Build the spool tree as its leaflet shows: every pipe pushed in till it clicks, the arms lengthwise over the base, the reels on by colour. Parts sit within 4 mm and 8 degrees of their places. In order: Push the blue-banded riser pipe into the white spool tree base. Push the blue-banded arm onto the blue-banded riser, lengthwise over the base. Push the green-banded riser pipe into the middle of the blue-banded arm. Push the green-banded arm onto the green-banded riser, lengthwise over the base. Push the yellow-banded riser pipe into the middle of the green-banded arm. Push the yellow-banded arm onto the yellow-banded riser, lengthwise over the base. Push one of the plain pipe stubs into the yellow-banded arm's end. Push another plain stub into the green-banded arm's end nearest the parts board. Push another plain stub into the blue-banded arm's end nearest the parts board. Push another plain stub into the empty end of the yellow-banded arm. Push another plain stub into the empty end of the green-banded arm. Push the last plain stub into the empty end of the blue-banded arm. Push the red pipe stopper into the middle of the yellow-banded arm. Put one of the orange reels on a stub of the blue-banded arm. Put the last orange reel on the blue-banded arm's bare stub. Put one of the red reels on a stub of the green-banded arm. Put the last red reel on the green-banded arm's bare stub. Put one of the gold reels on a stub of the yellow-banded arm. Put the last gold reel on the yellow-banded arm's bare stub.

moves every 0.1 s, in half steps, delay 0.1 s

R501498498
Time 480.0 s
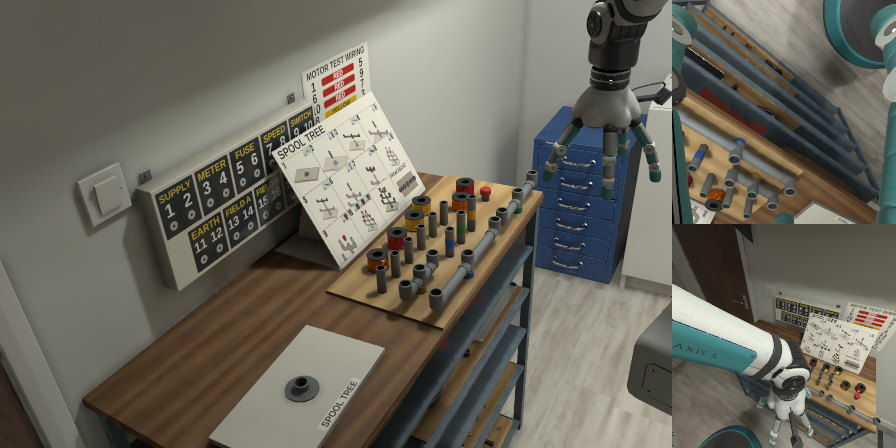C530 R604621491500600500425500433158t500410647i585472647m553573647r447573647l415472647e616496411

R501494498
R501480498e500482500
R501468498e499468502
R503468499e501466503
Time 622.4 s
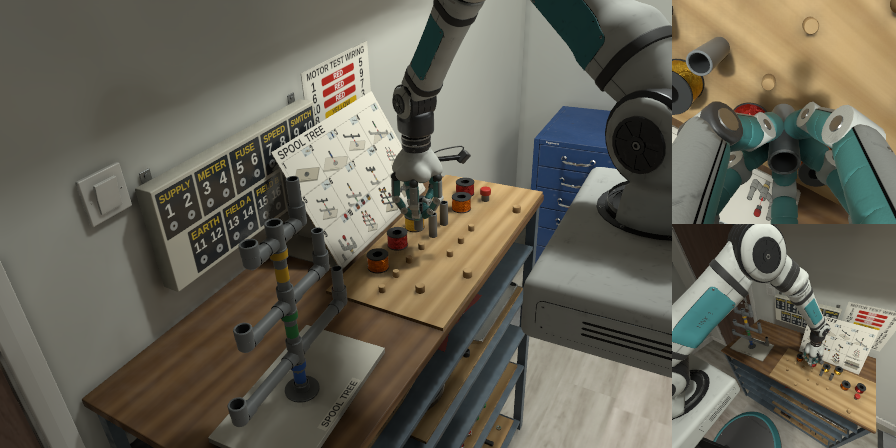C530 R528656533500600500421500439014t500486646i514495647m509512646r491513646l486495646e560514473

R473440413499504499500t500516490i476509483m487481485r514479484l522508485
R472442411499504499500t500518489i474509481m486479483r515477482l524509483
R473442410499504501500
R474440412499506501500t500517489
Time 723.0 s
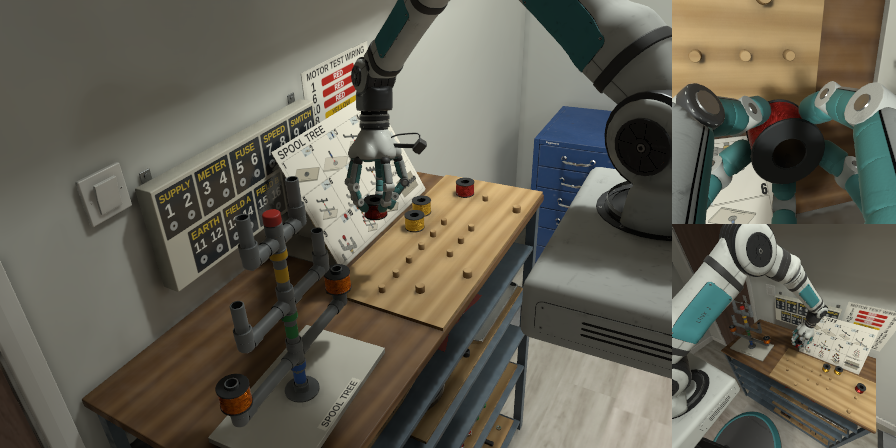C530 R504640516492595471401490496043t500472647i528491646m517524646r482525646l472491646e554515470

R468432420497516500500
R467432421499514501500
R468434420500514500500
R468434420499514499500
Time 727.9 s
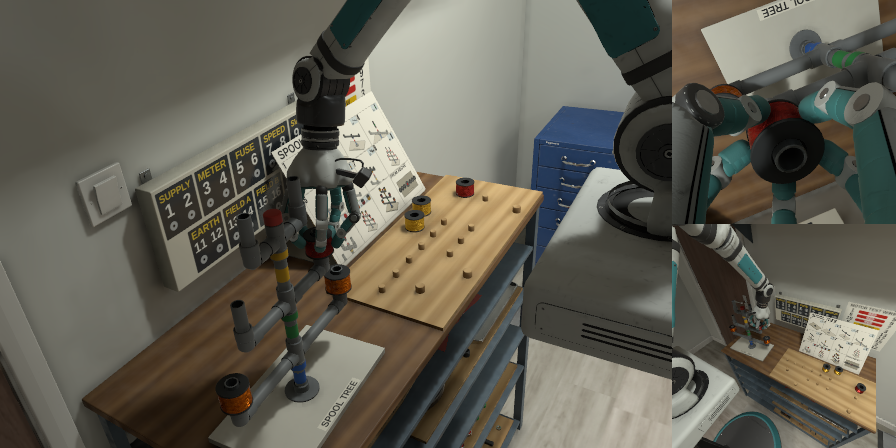C530 R480626461488596476403493522046t500470647i530490646m518525647r482526647l470490646e553496438

Rt500499500i501500500r500501500
Ri501499500m500501500l499500500
Rt500497500i503499500m502502500r498502500l497499500
Rt500493499i505498500m503504500r496505499l494498500
hold
Rt500497499i502499500m501502500r498502500l497499500
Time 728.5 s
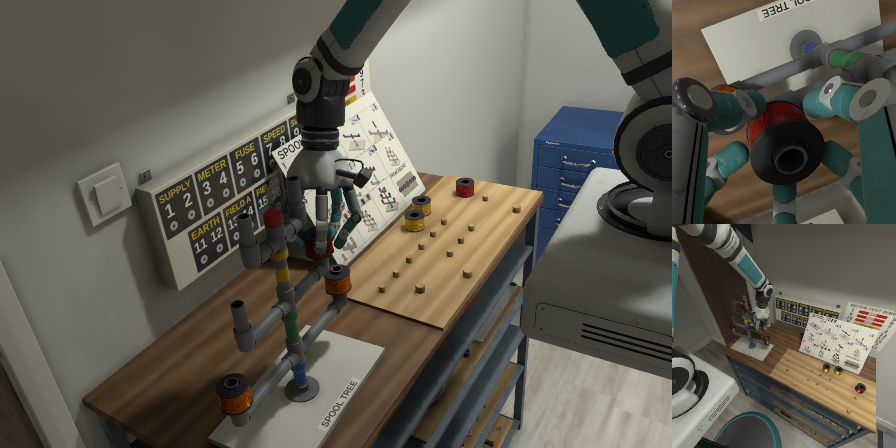C530 R480626460488596476403493522056t500464647i534489647m521529647r479530646l466489646e553497438

R503498500l500500501
Rr500499500l501500500
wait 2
R503482500t500496500i503499500m503503500r498503500l497499500
R503464500
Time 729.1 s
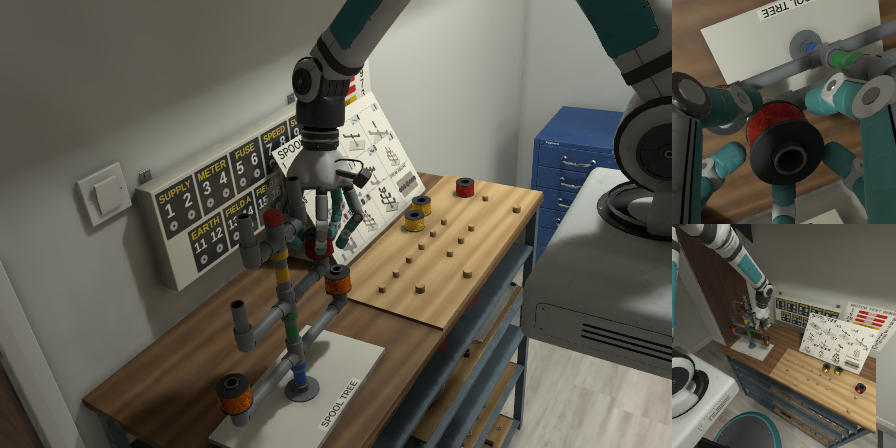C530 R480625460488596476403493522058t500463646i535488647m521530647r478530646l465489646e554496437

R504444502l497499500
R508432503
R522440509i501500500
R538458520501498499500
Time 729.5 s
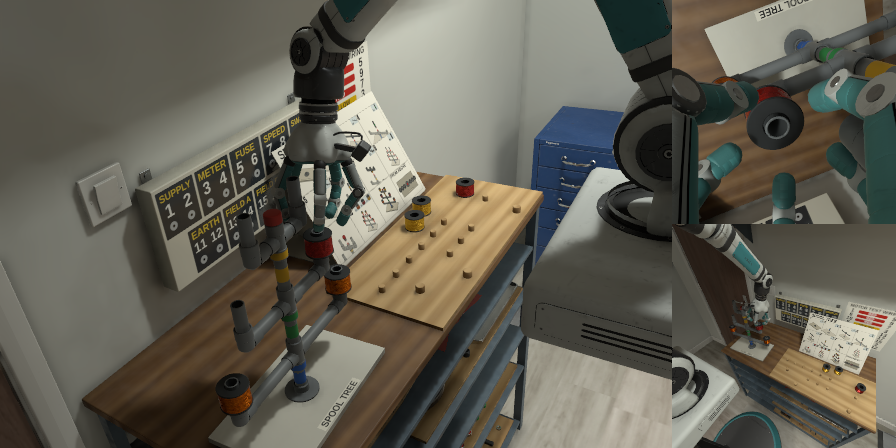C530 R482612461488596476403493522064t500460646i537488647m524532647r476533646l462488647e561492433

R553480538503496497500
R562500554504494496500
R561518574506492497500
R558530585507490496500
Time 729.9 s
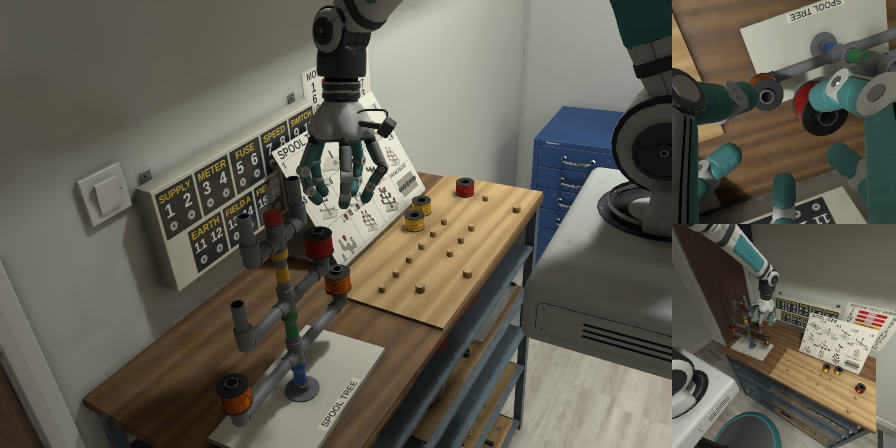C530 R494611473490597479402494518064t500460646i538488647m524532647r476533646l462488647e566491435

R554534589509490495500
R551536589509490495500
R551536589509488495500
R553536588511488495500
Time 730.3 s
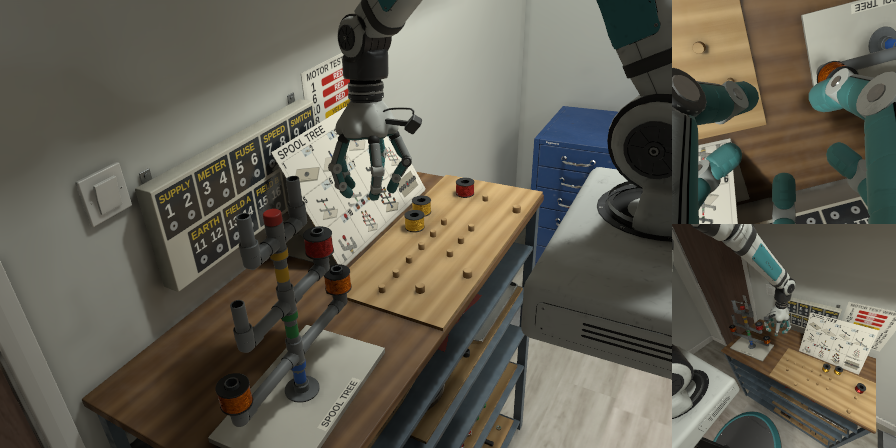C530 R506620493496599484400497509064t500460646i538488647m524532647r476533646l462488647e564495445

R553534588511486495500
R553534588513486493500
R551536589513486493500
R551536589513486493500
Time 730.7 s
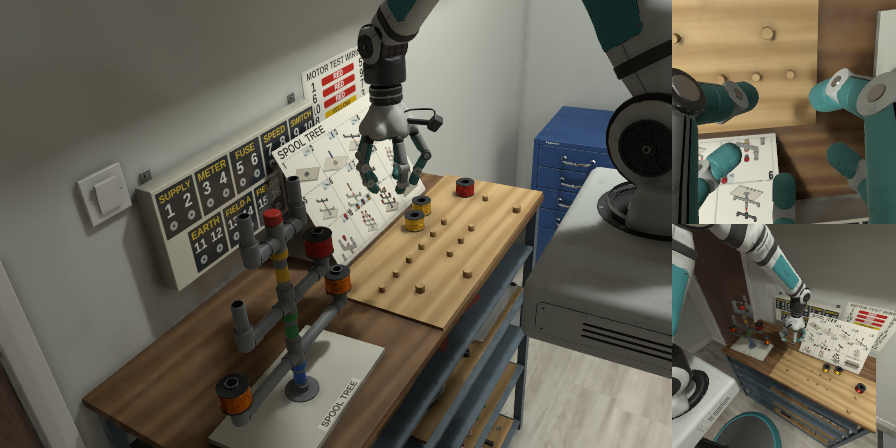C530 R517628512501600492400501498064t500460646i538488647m524532647r476533646l462488647e563500455

R551536589513486493500
R550534588513486493500
R550534588513486493500
R550536588513486493500
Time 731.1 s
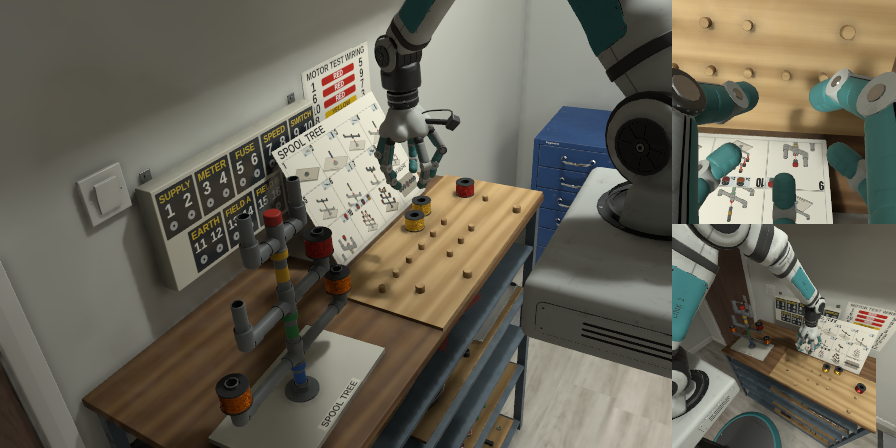C530 R528636532506600500401506488064t500460646i538488647m524532647r476533646l462488647e563506466

R551536589513486493500
R551536589513486493500
R550536588513486493500
R550534588513486493500
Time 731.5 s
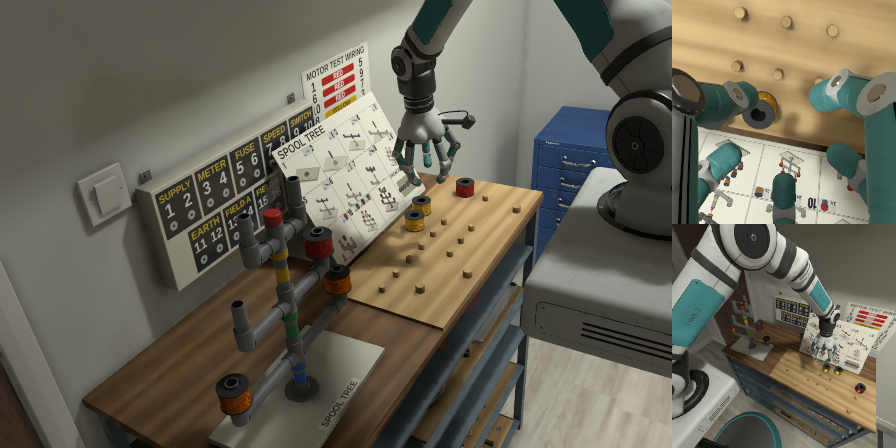C530 R539644552511599509403513478064t500460646i538488647m524532647r476533646l462488647e565515476

R550534588511486495500
R550536588511488495500
R550536588511488495500
R548534589511488495500
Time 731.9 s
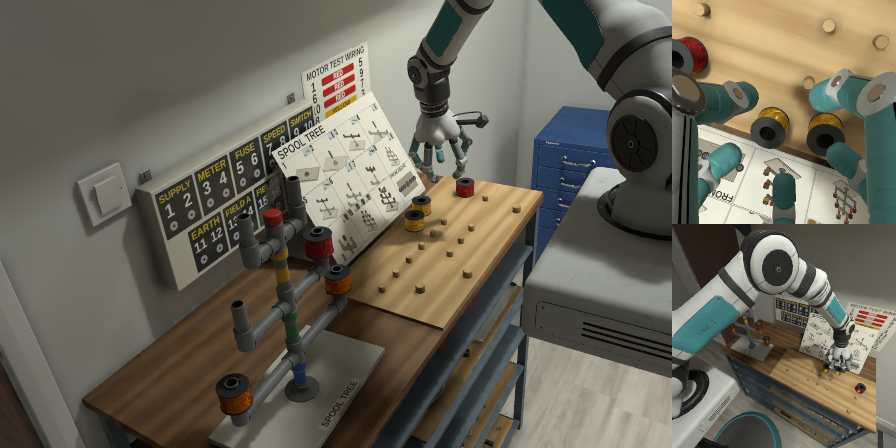C530 R551652572514598517406518470064t500460646i538488647m524532647r476533646l462488647e568527486

R550534588510490496500
R548534586510492496500
R544532579509492497500
R539528570506492497500
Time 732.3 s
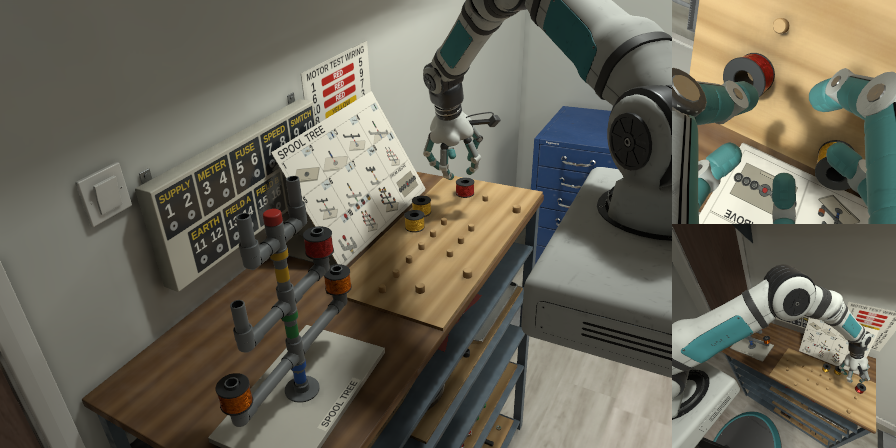C530 R563661593515596524410523464064t500460646i538488647m524532647r476533646l462488647e572541495

R530520552506496497500
R517512533504498499500
R508504514
R503498503503500500500
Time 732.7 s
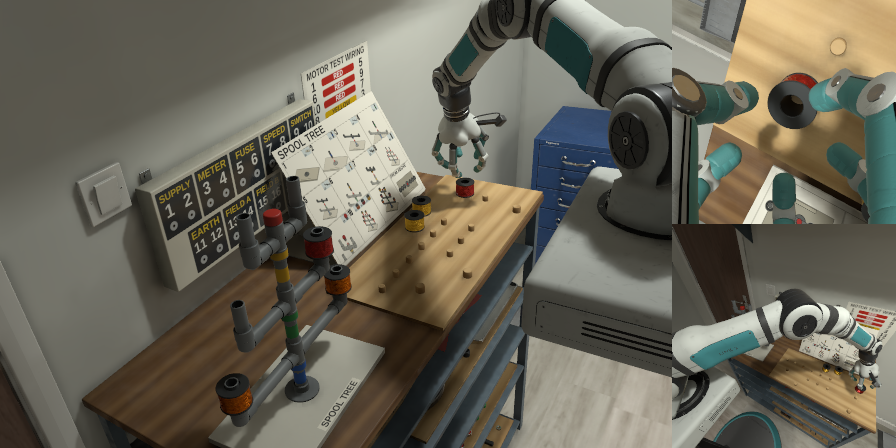C530 R566664600516595525410525463064t500460646i538488647m524532647r476533646l462488647e575550499

hold
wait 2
R500498497
R499498496
R497498494
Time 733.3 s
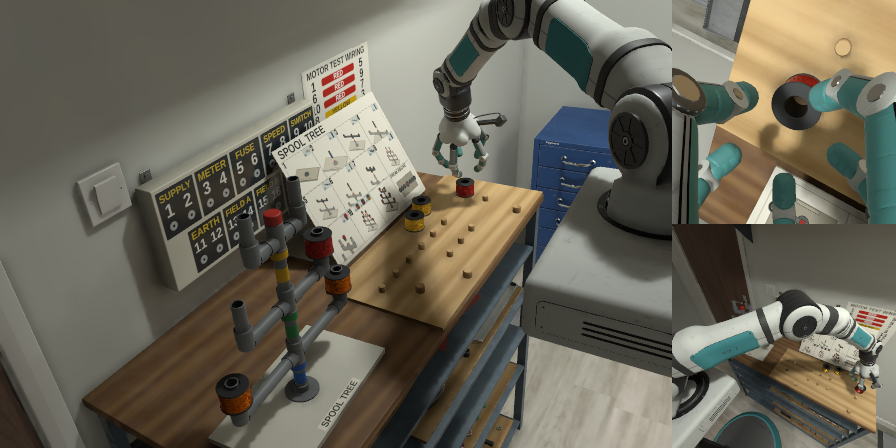C530 R566664600516595526410525463064t500460646i538488647m524532647r476533646l462488647e574550499

R497496494
hold
hold
hold
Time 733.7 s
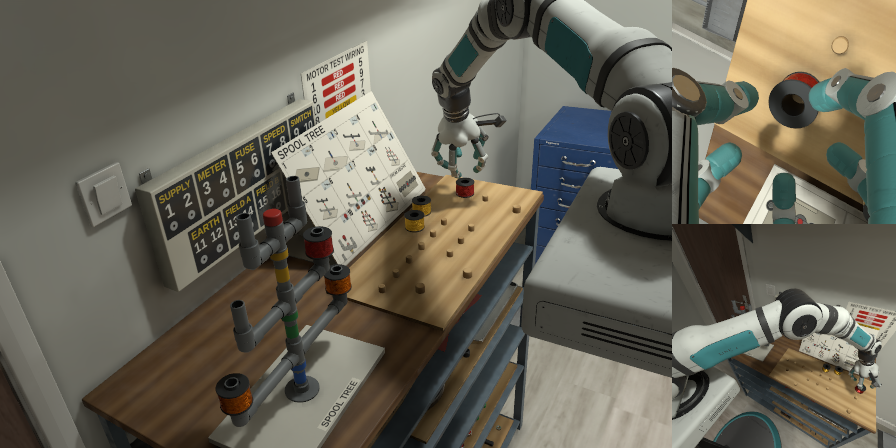C530 R566664600516595526410525463064t500460646i538488647m524532647r476533646l462488647e574550498

R503508500
R504520502
R506534503
R507544504
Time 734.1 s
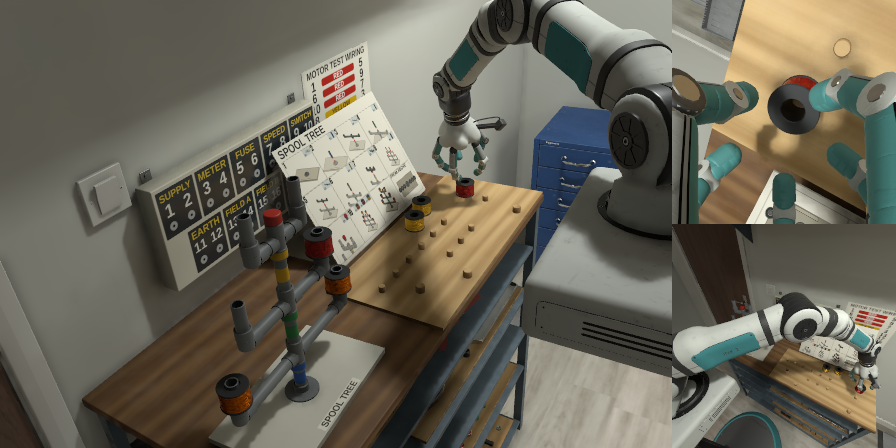C530 R566668601516595526410525463064t500460646i538488647m524532647r476533646l462488647e574554500

R506552503
R503550500
R501538499
R501524499
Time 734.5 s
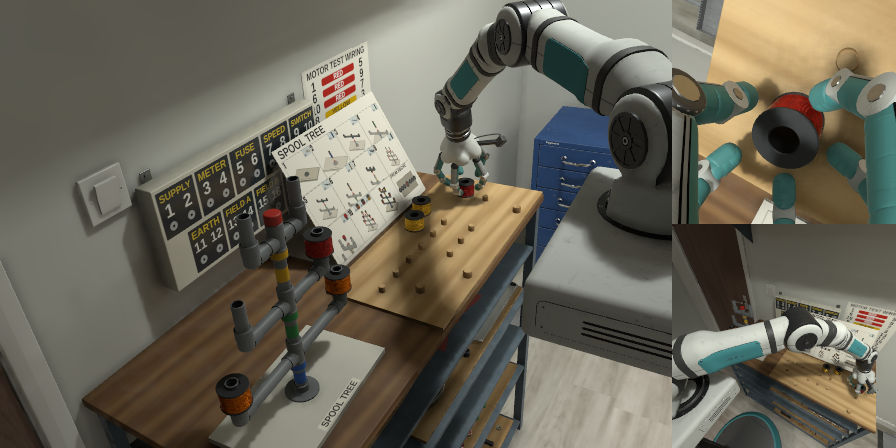C530 R567679601516595526410525463064t500460646i538488647m524532647r476533646l462488647e575563501

R500510497
R502502496
hold
hold
Rt500501500i498501500m498498500r501499500l501501500
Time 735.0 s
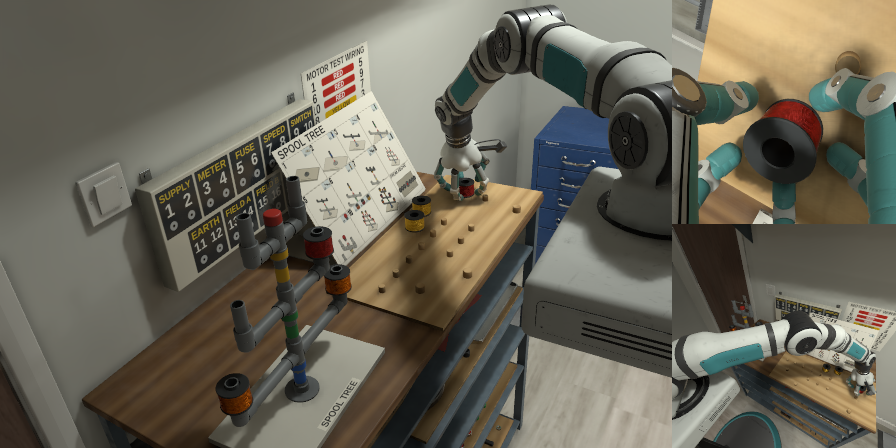C530 R567681601516595526410525463064t500460646i538488647m524532647r476533646l462488647e575565501

Rt500504500i495502500m496496500r503496500l505502500
hold
Rt500504500i495501500m497495500r502496500l505501500
Rt500504500i495501500m497495500r503496500l505501500
Rt500504500i495501500m497495500l505501500
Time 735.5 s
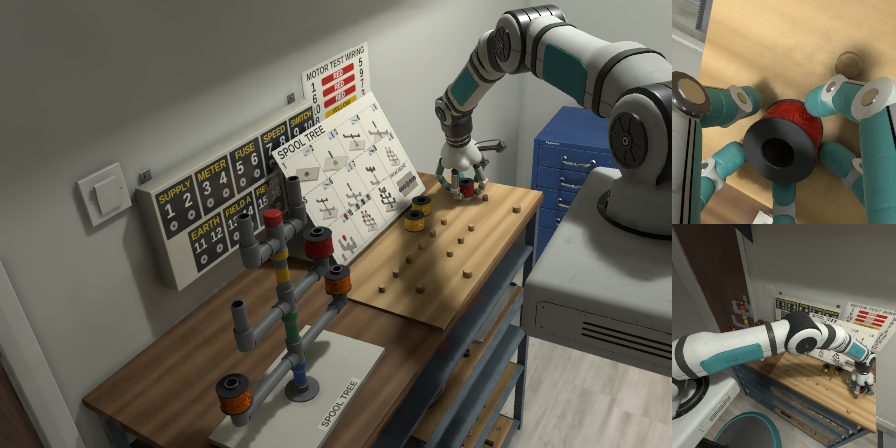C530 R567681601516595526410525463054t500464646i533489647m520528647r479529646l467489647e575565501

Rt500504500i495502500m497495500r503497500l505502500
Rt500504500i495502500m500500499r503496500l505502500
Rt500504500i495502500l500501500
Rt500499500i500500499r503496500l500500499
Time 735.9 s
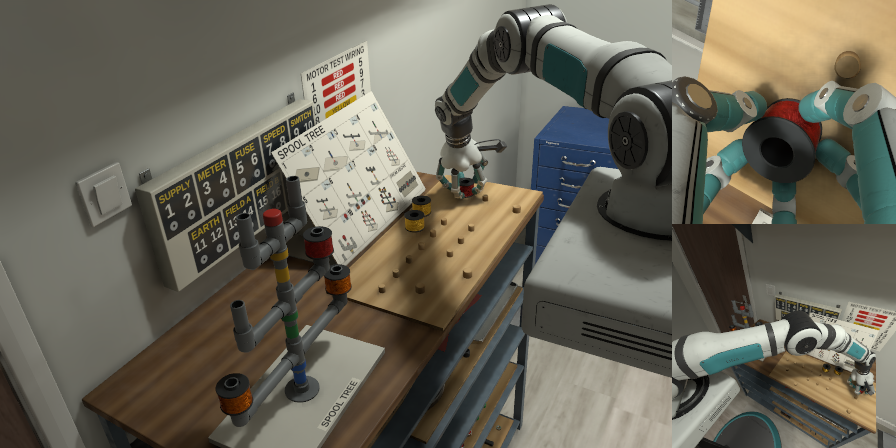C530 R567681601516595526410525463047t500469647i528491647m519526647r482525647l470490647e575565501

Rt500502499i495502497m495494498r502497498l506502497
Rt500507497i489503495m492489496r506492495l513504495
Rt500511496i484505493m489486494r509488493l517505493
Rt500511496i484505493l517505493
R500494497
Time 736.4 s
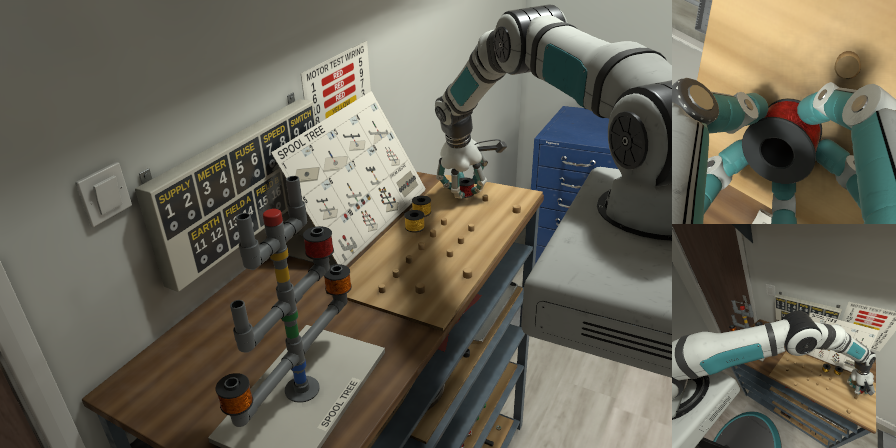C530 R567681601516595526410525463044t500470646i527491646m518524646r483524646l471491646e575565501

R500482497m490487493
R500466497
R499448496
R496436487
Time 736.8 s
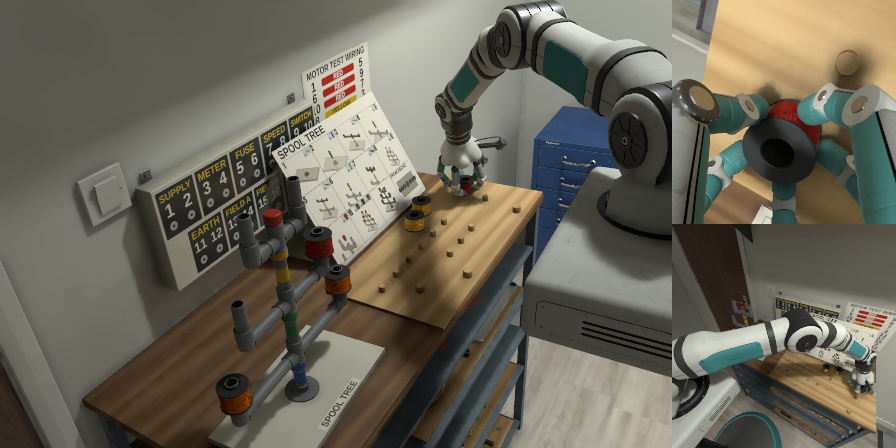C530 R567676601516595526410525463044t500470646i527491646m518524646r483524646l472491646e575559501

R487434466
R478436441
R470446418
R465458404
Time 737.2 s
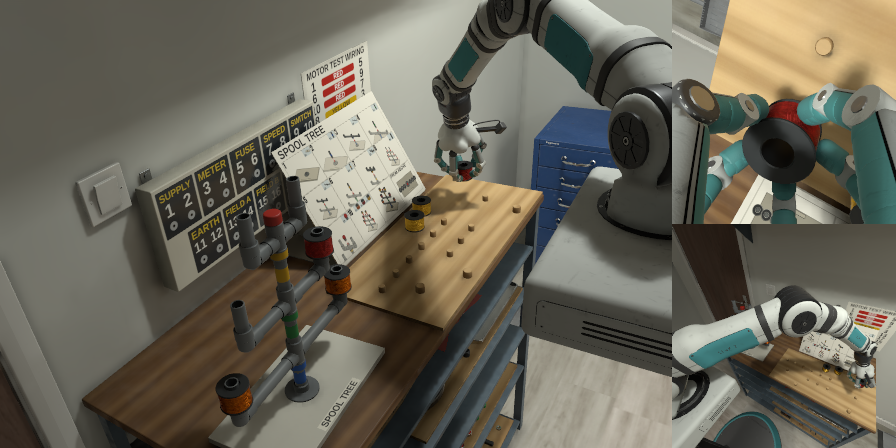C530 R563662590516595527410525463044t500470646i527491646m518524646r483524646l472491646e572540495

R461464400
R461466400
R463466400
R462466398
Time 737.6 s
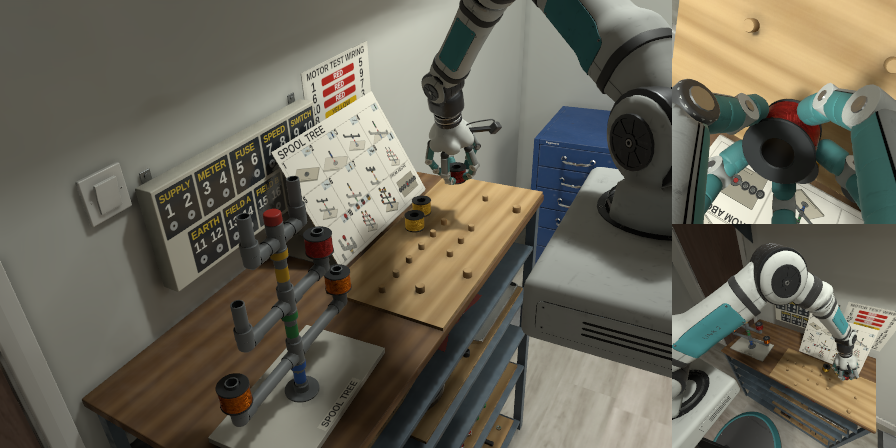C530 R555656571516595527410525463044t500470646i527491646m518524646r483524646l472491646e568523484

R462466398m489487493r508488494l516503494
R461466400
R461466400
R461468400
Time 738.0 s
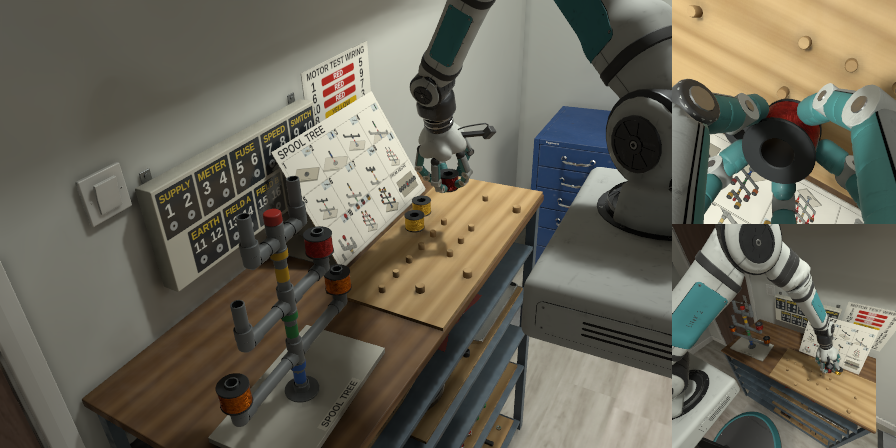C530 R546649549516595527410525463043t500470646i527491646m517524646r482523646l471490647e564510471

R462468401
R462466401
R462466401i485503494m490486493r509489494
R462468401
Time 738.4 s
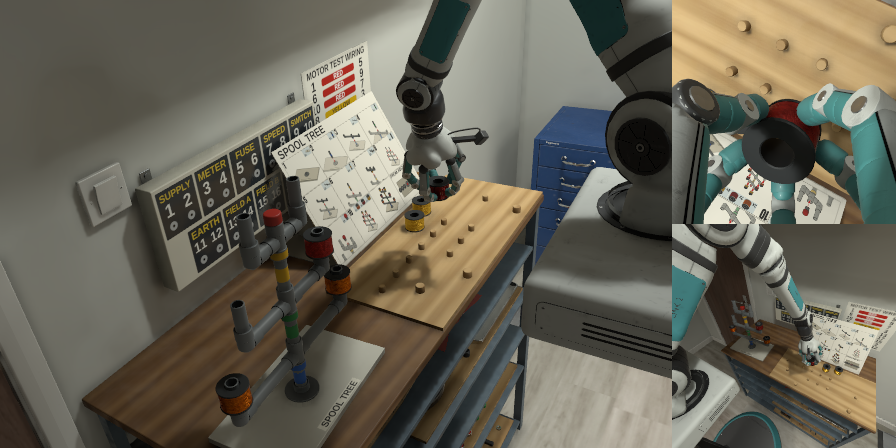C530 R537642527516595527410525463043t500470646i527491646m517524646r482523646l471490647e563501457

R462468401
R462466401
R462466401
R462468401
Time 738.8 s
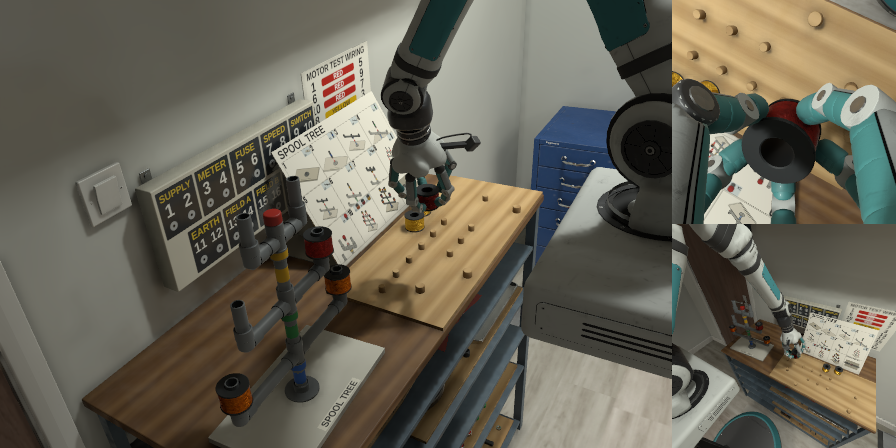C530 R529635505516595527410525463043t500470646i527491646m517524646r483523646l471490647e563494443

R462468401
R460468403
R460466403
R460466403
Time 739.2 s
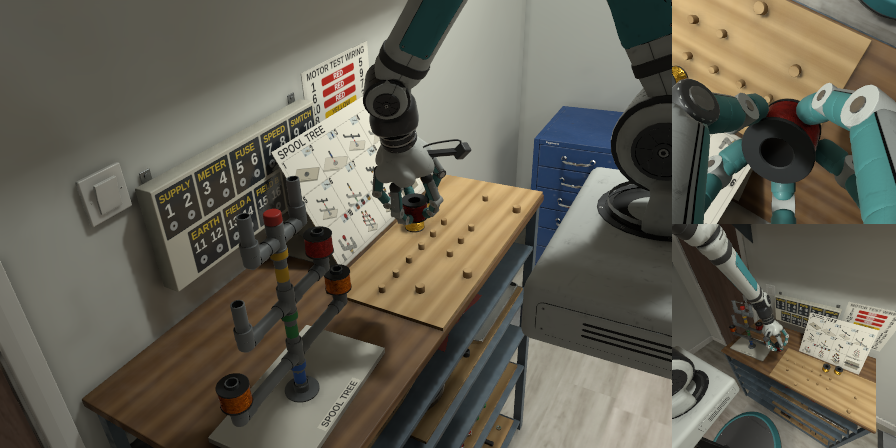C530 R520628483516595527410525463043t500470646i527491646m517524646r483523646l471490647e566490430

R462466401
R460468403
R458468403
R458468403
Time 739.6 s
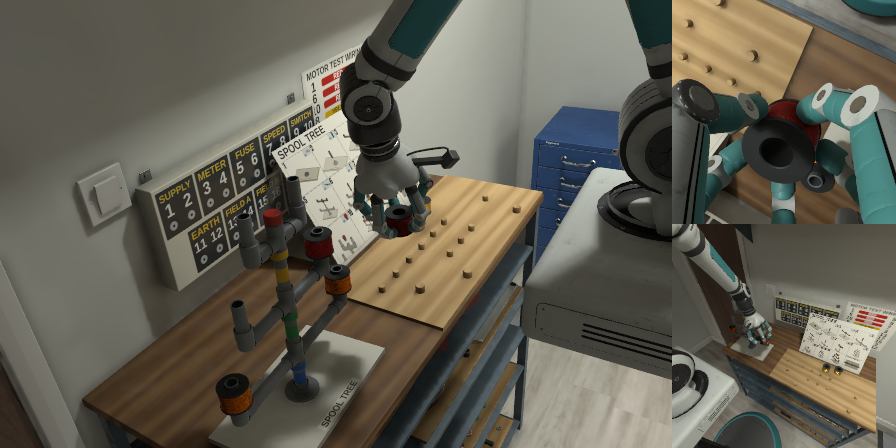C530 R512621462516595527410525463043t500470646i527491646m517524646r483523646l471490647e568488422

R456468404
R453468404
R453468404
R452468405
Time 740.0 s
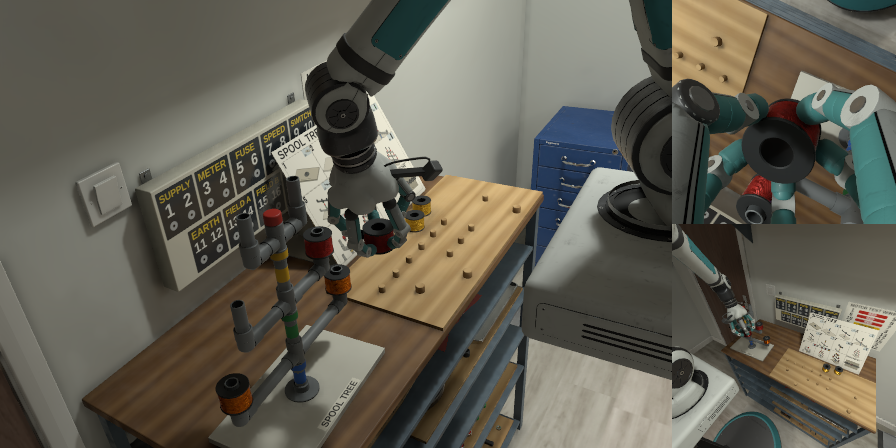C530 R500614438516595527410525463043t500470646i527491646m517524646r483523646l471490647e568488416

R448470406
R446470405
R443470408
R436472415
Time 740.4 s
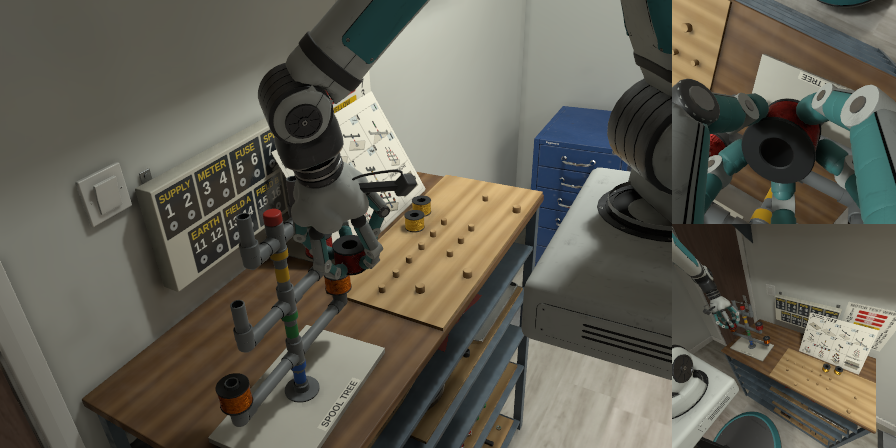C530 R490609419516595527410525463043t500470646i527491646m517524646r483523646l471490647e562490411

R424476428
R411478444
R401482467
R396488486
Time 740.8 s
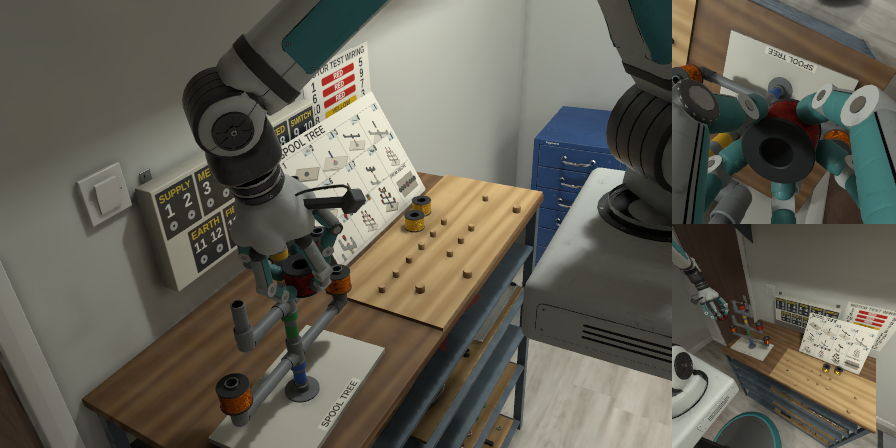C530 R472604405516595527410525463043t500470646i527491646m517524646r483523646l472490647e548497406

R402492501
R415494512
R439496514
R461496512
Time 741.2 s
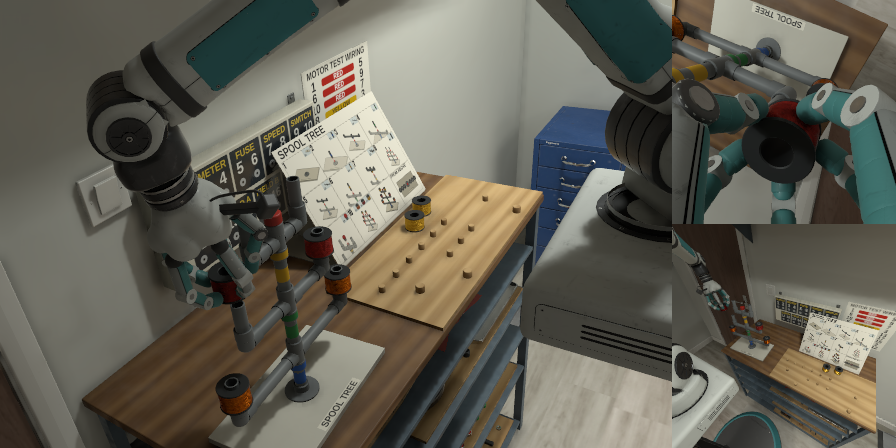C530 R451603405516595526410525463043t500470646i527491646m517524646r483523646l471490647e534506405

R484496507
hold
hold
R503496500
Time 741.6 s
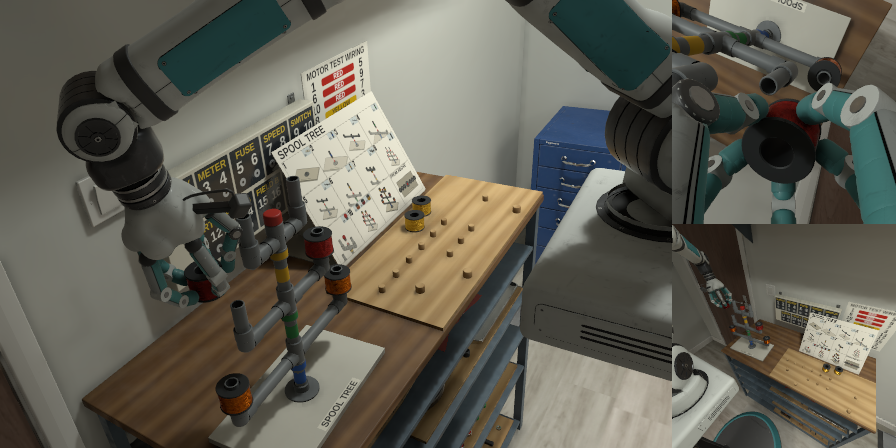C530 R448603406516595526410525463043t500470646i527491646m517524646r483523646l471490647e533508405

hold
R505500506i485503494m489486492r509490495l516502494
R511506512
R518514522497498500500
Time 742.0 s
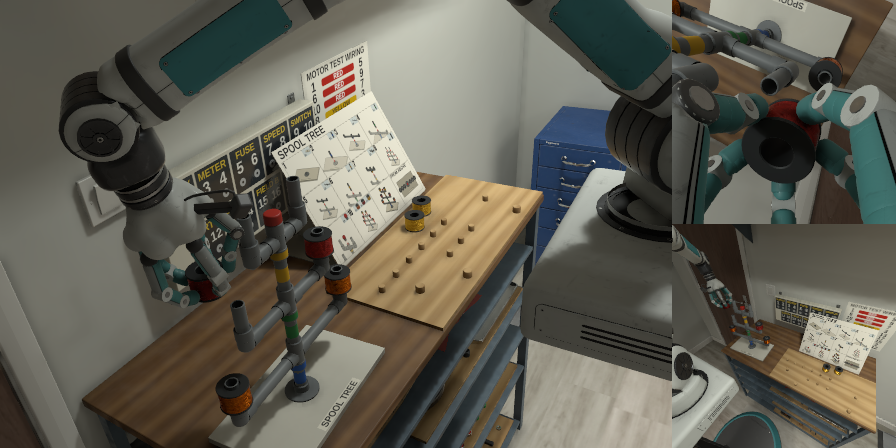C530 R448604407516595526410525463043t500469646i527491647m517524646r483523646l472490647e533507406

R526524533496496501500
R527530535
R522532526
R512530516
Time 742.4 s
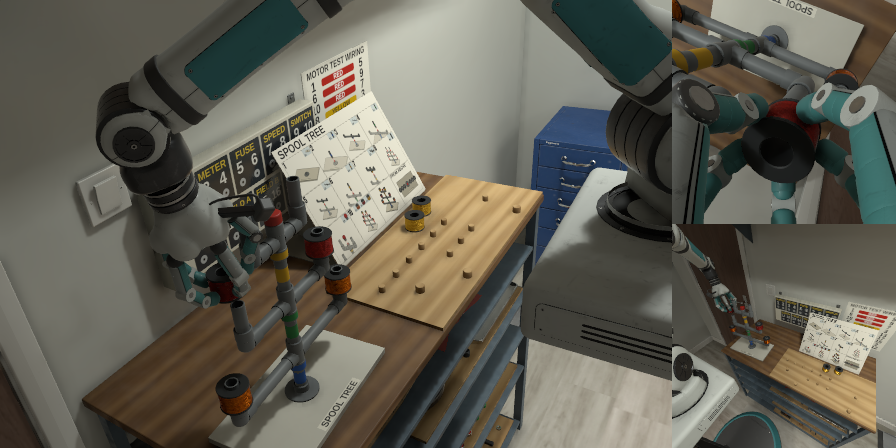C530 R453612414515596525411524461043t500469646i527491647m517523646r483523646l472490647e535506409

R507526507499500499500
R504518502
R503514500t499511495l516503494
R503508500
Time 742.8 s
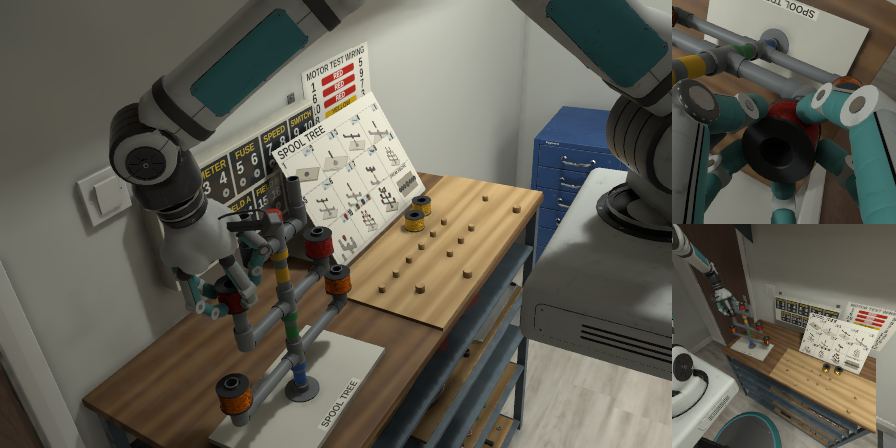C530 R453616415516596524411524461043t500469646i527490647m517523646r483523646l472490647e533507409

R503502500
hold
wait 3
R506496503
R507496504
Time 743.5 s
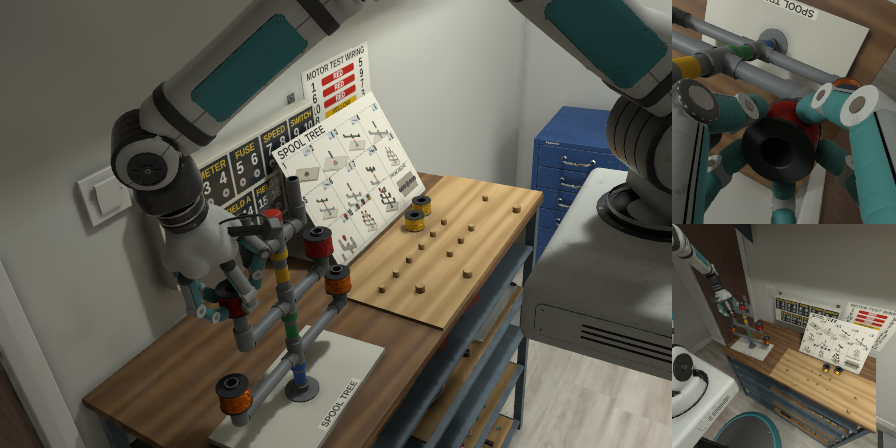C530 R453617415516596524411524461043t500469646i527491647m517524646r483523646l472490647e533507409

hold
hold
R504510502
R504526502
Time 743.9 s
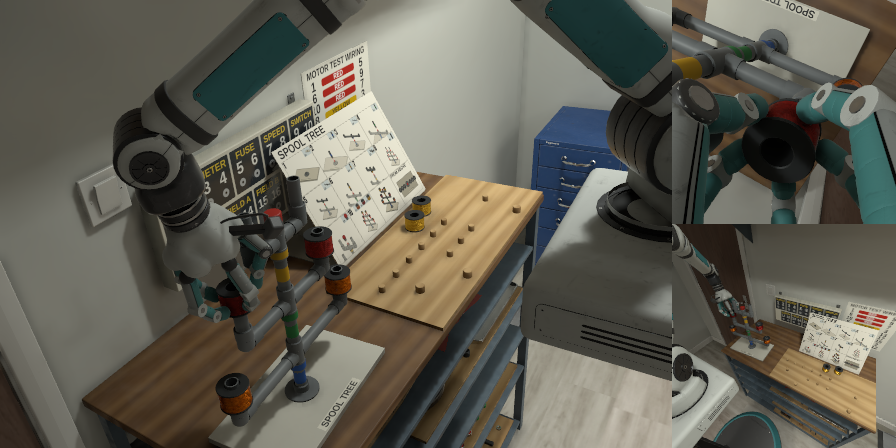C530 R453617415515596524411524461043t500469646i527491647m518524646r483523646l472490647e533507409

R504534502
R504534502
R504526502
R504514502
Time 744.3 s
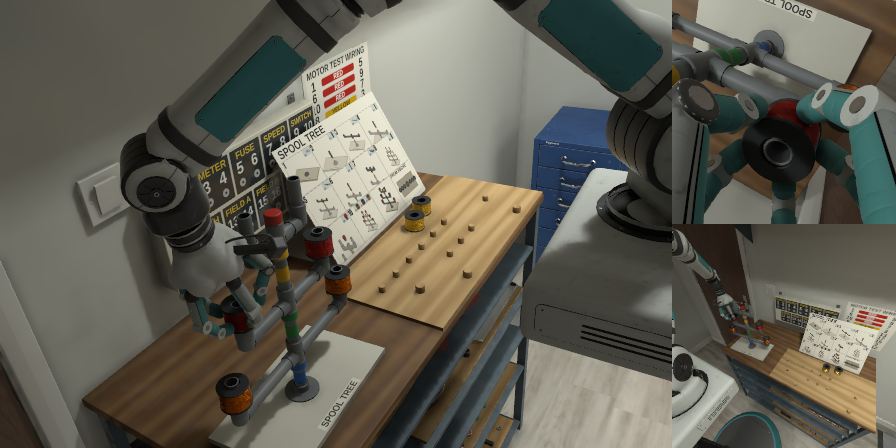C530 R453625415516596524411524461043t500469646i527491647m518524646r483523646l472490647e530510409

hold
R504500502
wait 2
R506502503t500506497i492502497m494492496r505494497l509502497
Rt500501500i499500500m499499500r500499500l501500500
R506500503500500500500t500499500i501500500m500501500r500501500l499500500
